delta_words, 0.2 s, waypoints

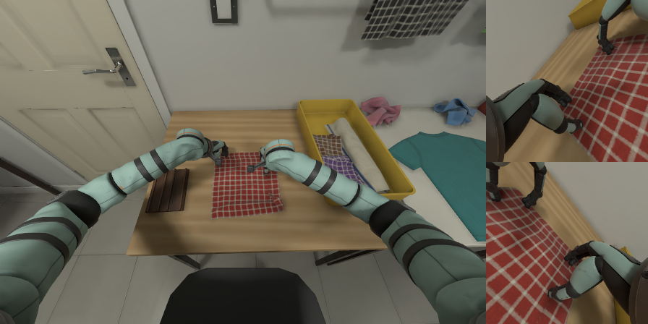R 79 538 382, 1 100 0, -7 0 100, 58, tips 12 4 104, 18 74 105, 3 75 106. L -79 537 409, 13 99 -3, -34 1 -94, 37, tips 13 -14 105, 17 -64 106, 3 -64 105. Base. Head 0 46. Camera 551, 0 80 59, 100 0 0

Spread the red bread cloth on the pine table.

R right 8 down 1 away 1 tipaway 0 close 1t500500500i500501500m500500500 L down 5 tipnear 1 open 2t499500500i500500500m499497501 B500500500
